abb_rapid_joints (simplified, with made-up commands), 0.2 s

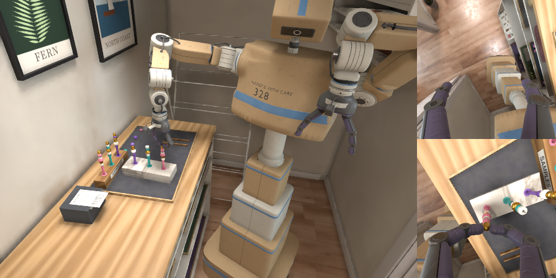R joints 108 47 -121 101 -70 8 -125, 385 -355 168, 1 0 -100, -5 -100 0, 8, tips 0 -12 128, 0 12 128. L joints 145 28 -113 106 -84 47 -109, 333 240 418, 0 0 -100, 0 -100 0, 126, tips 0 75 146, 0 -74 147. Torso joints 630. Base. Camera 1030 308 806, -70 -46 -54, -57 82 4
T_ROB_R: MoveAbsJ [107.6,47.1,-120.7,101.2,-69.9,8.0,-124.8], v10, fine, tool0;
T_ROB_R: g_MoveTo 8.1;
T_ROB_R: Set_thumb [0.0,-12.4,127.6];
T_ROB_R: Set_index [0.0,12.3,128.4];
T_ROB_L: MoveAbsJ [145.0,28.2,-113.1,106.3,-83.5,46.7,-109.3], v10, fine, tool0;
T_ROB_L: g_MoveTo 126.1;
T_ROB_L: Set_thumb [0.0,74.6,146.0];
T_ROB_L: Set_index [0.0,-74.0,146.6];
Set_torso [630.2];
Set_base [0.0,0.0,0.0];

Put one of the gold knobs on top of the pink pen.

T_ROB_R: MoveAbsJ [107.4,47.0,-120.8,101.3,-70.0,8.0,-124.8], v10, fine, tool0;
T_ROB_R: g_MoveTo 0.0;
T_ROB_R: Set_thumb [0.0,9.2,112.8];
T_ROB_R: Set_index [0.0,-22.0,101.9];
T_ROB_L: MoveAbsJ [145.1,28.2,-113.1,106.1,-83.7,46.9,-109.4], v10, fine, tool0;
